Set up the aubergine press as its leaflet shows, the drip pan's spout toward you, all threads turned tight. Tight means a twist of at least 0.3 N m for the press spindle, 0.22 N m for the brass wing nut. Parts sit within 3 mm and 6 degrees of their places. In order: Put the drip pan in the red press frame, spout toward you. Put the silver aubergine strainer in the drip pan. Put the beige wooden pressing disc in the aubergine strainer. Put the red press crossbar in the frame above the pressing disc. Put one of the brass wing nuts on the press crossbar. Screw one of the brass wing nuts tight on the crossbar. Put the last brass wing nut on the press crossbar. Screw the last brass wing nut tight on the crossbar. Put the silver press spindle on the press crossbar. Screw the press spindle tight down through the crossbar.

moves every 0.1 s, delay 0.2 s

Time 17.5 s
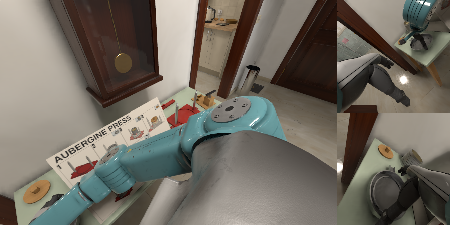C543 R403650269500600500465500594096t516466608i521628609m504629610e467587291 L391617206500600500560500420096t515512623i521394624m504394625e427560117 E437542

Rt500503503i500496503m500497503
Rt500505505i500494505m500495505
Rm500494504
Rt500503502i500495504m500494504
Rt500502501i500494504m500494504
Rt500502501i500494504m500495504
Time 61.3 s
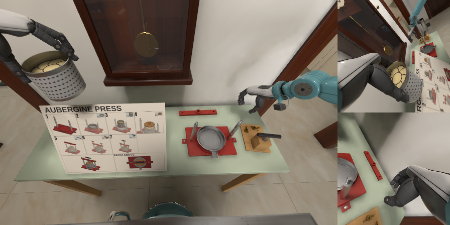C552 R585614346500600500453500588038t515520625i521573625m504573625e627538266 L430545318511599510421515440094t516506625i521395624m504400626e369546258 E498552

L552516494499505499500
L552518496500505500500
L551519497501505500500
L551519497500505499500
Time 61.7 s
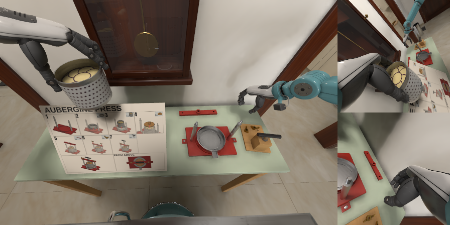C552 R585614346500600500453500588038t515520625i521573625m504574625e627538265 L451549314512599508418515445094t516507625i521395624m504400626e374547267 E498552

L552519497500505499500
L552519497500505499500
L551519496501505500500t499476503
L551519496501505500500
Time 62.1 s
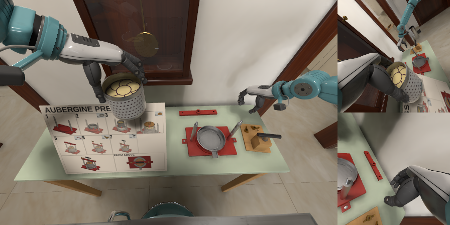C552 R585614346500600500453500588038t515520625i521573625m504574625e627538266 L473558313513599507414515452094t516507625i521395624m504400626e386552280 E498552

L552519497500505499500
L552519497500505499500
L551520497501504500500
L551519497501504500500
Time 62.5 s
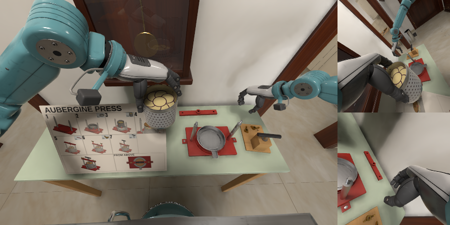C552 R585614346500600500453500588038t515520625i521573625m504574625e627538266 L495567311514599506410515458094t515507625i521395624m504400626e401557291 E498552

L551519497500505499500
L551519497500505499500
L551520498501505499500
L548523500e539507503
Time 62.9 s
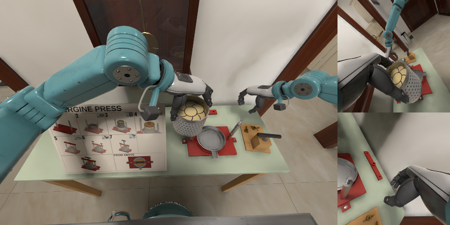C552 R585614346500600500453500588038t515520625i521573625m504574625e627538266 L517576309514599505408515464094t515507625i521395624m504400626e420561298 E498552

L543529503500500500500
L534537508500496500500
L525544513500492499500
L517548517501490499500
